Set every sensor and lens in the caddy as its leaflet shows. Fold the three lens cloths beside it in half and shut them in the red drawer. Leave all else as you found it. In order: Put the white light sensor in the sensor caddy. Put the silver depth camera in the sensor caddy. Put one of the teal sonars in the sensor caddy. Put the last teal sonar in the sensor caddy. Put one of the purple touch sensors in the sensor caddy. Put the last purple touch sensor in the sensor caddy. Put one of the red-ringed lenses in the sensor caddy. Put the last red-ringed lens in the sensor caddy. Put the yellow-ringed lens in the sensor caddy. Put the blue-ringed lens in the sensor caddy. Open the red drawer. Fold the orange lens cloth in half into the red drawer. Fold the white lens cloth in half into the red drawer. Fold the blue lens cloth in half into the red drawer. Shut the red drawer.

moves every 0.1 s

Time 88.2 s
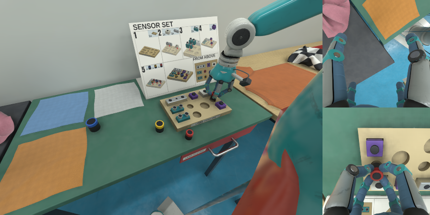C544 R554576351500600501408500539018t500485623i516500623m500517623r485500623e610482327 L391522261500600500586500551126t500573623i573500623m500427623r427500623e377462190 E458544

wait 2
R500499500
R500500500
R500501500
R500502500
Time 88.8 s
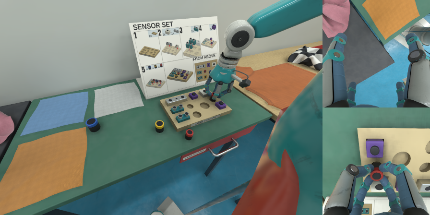C544 R554577351500600501408500539018t500485623i516500623m500517623r485500623e610483327 L391522261500600500586500551126t500573623i573500623m500427623r427500623e377462190 E458544

R500503500
R500503500
R501503499
R501502499
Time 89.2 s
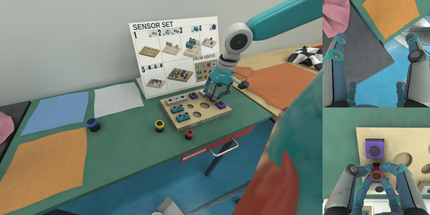C544 R554579352500600501408500539018t500485623i516500623m500517623r485500623e609484327 L391522261500600500586500551126t500573623i573500623m500427623r427500623e377462190 E458544

R501501499
R500501500
hold
hold
